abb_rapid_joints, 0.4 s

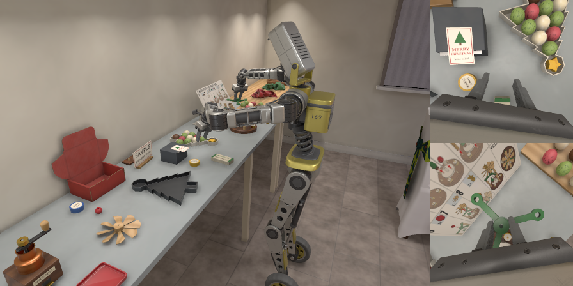R joints 100 55 -108 58 -93 70 42, 579 -511 188, 27 -21 -94, -60 -80 1, 31. L joints 83 37 -92 96 -112 68 48, 535 129 122, 36 -10 -93, -27 -96 0, 52. Torso joints 475. Base. Camera -220 1459 774, 41 -82 -41, -89 -45 -1
T_ROB_R: MoveAbsJ [100.2,54.7,-108.3,57.5,-93.3,69.8,41.5], vmax, fine, tool0;
T_ROB_R: g_MoveTo 30.7;
T_ROB_L: MoveAbsJ [83.1,37.1,-92.5,96.0,-112.2,68.5,47.8], vmax, fine, tool0;
T_ROB_L: g_MoveTo 51.6;
Set_torso [474.9];
Set_base [0.0,0.0,0.0];

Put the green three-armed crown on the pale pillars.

T_ROB_R: MoveAbsJ [109.9,60.0,-107.1,80.6,-97.1,81.0,56.0], vmax, fine, tool0;
T_ROB_R: g_MoveTo 20.9;
Set_base [0.1,0.0,0.0];
